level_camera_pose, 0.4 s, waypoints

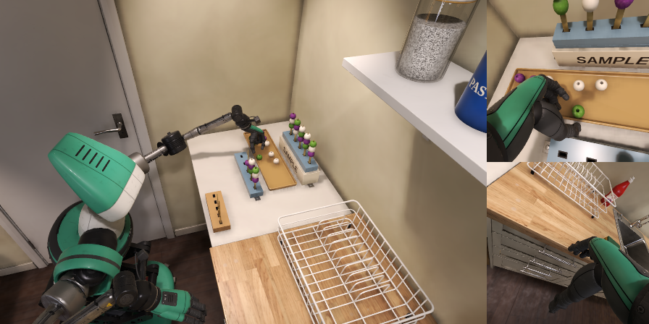R -172 896 354, 0 100 0, 100 0 8, 96, tips 15 -12 123, 21 106 124, 4 106 125, -13 107 122, -28 104 102. L 76 955 1148, 9 92 -39, -69 -22 -69, 32, tips 15 -15 125, 15 -79 125, 6 -43 74, -10 -40 66, -21 -39 59. Base. Camera 988, 0 67 74, 100 0 0
R457724338500600500600500508096t500500500i500500500m500500500r500500500l500500500 L519739537509592461431478431032t500500500i500500500m500500500r500500500l500500500 B500500500

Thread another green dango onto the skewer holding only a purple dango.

L520745536510592461431478431024t500493500i500507500
